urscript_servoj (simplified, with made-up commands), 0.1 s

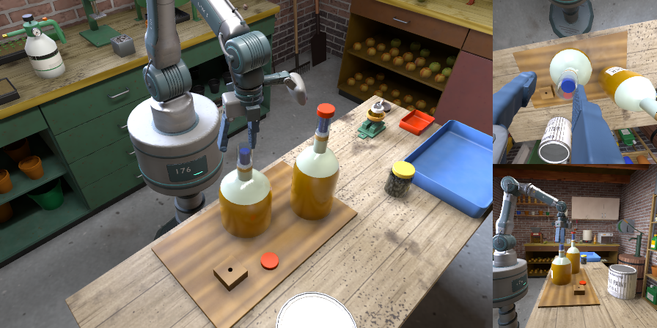R joints -18 7 110 0 63 22, 452 135 1210, 1 0 -100, 8 100 0, 62. Torso joints 269. Camera 1120 -108 1813, -68 24 -69, 34 94 -2
servoj([-0.3088, 0.1176, 1.9235, 0.0026, 1.0921, 0.3913])
rq_move(78)
set_torso([0.269])

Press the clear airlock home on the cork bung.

servoj([-0.3093, 0.1337, 1.9469, 0.0007, 1.0575, 0.3925])
